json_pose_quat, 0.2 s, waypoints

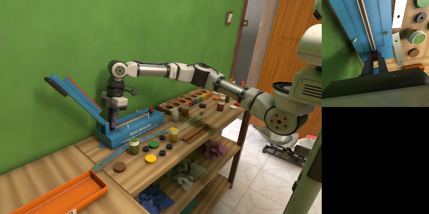R 767 356 86, 1 20 -98, -100 -1 -1, 15. Base. Camera 149 743 495, 61 -67 -42, -73 -68 4
{"arm": {"position": [0.767, 0.356, 0.086], "rotation": [0.074, -0.709, 0.698, 0.067], "gripper": 0.015}, "base": [0.000, 0.000, 0.000]}

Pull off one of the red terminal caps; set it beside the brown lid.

{"arm": {"position": [0.767, 0.356, 0.100], "gripper": 0.008}}
